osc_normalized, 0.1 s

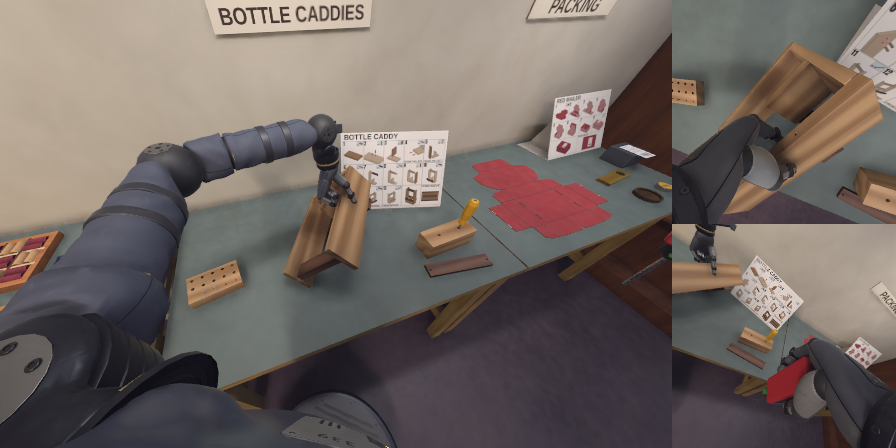R 471 -360 443, 0 0 -100, 88 48 0, 32, tips -6 22 121, 22 66 124, 6 72 125, -12 76 122, -27 68 109. L 609 161 210, 1 -73 -68, 6 -68 73, 12, tips 16 -30 124, 22 -57 125, 10 -57 124, -10 -43 56, -22 -42 51. Base. Head 20 47. Camera 126 26 654, 64 23 -73, 34 -94 0

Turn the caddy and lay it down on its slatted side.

[0.000, 0.000, 0.000, 0.000, 0.000, 0.000, 0.65, 0.000, 0.000, 0.000, 0.000, 0.000, 0.000, 0.000, 0.000, 0.000, 0.000, 0.000, 0.000, 0.000, 0.000, 0.000, 0.008, -0.078, -0.042, 0.107, 0.006, 0.005, 0.99, 0.000, 0.000, 0.000, 0.000, 0.000, 0.000, 0.000, 0.000, 0.000, 0.000, 0.000, 0.000, 0.000, 0.000, 0.000, 0.000, 0.000, 0.000, 0.000, 0.000]
